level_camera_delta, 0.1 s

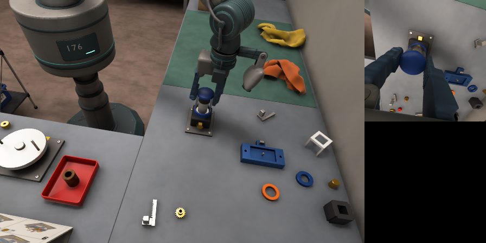R 122 473 487, 0 100 1, 97 0 -23, 50. Camera 1390, 5 77 64, 100 -6 0

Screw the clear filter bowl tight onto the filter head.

R501501499499499500510
